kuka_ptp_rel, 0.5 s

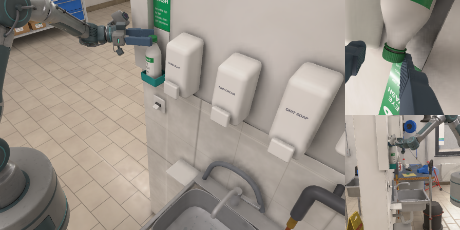R joints -111 31 97 74 -72 -48, -1 704 1518, 70 71 1, -71 70 1, 60. Torso joints 469. Camera 748 12 1950, -51 57 -64, 73 68 2

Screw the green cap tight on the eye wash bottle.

PTP_REL {A1 -6.76, A2 -9.74, A3 16.49, A4 -2.48, A5 -1.34, A6 7.14}
